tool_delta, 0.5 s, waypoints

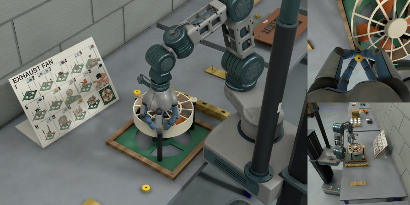R 16 1055 1197, 0 100 0, 100 0 -7, 21, tips 0 -19 158, 20 0 158, 0 21 158, -20 0 158. Base. Camera 2024, 0 63 78, 100 0 0

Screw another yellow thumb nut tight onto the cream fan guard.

R500500500500500636482t500510495i485500492m500484493r515500492 B500500500
